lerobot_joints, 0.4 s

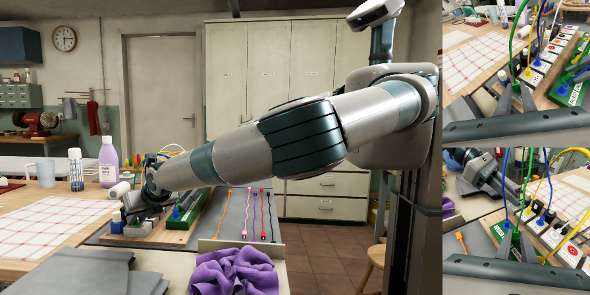R joints 70 21 -91 106 -150 51 55, 657 114 64, 54 56 -63, 72 -69 0, 22. L joints 80 53 -101 92 -91 20 -8, 757 239 61, 56 -54 -63, -70 -72 0, 22. Torso joints 730. Base. Camera 405 964 387, 14 -98 -16, -99 -15 0
{"right_j1.pos": 70.4, "right_j2.pos": 21.3, "right_j3.pos": -91.3, "right_j4.pos": 106.3, "right_j5.pos": -149.9, "right_j6.pos": 50.8, "right_j7.pos": 55.3, "right_grip.pos": 17, "left_j1.pos": 80.2, "left_j2.pos": 52.9, "left_j3.pos": -101.5, "left_j4.pos": 92.4, "left_j5.pos": -90.9, "left_j6.pos": 20.2, "left_j7.pos": -7.6, "left_grip.pos": 17, "t1.pos": 730.1, "forward.pos": 0.0, "left.pos": 0.0, "turn_left.pos": 0.0}

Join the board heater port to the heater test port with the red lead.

{"right_j1.pos": 74.1, "right_j2.pos": 26.4, "right_j3.pos": -91.9, "right_j4.pos": 115.1, "right_j5.pos": -145.6, "right_j6.pos": 54.5, "right_j7.pos": 55.7, "right_grip.pos": 17, "left_j1.pos": 83.4, "left_j2.pos": 58.6, "left_j3.pos": -101.4, "left_j4.pos": 99.0, "left_j5.pos": -90.1, "left_j6.pos": 24.9, "left_j7.pos": -7.9, "left_grip.pos": 17, "t1.pos": 731.5, "forward.pos": -0.2, "left.pos": 0.0, "turn_left.pos": 0.0}
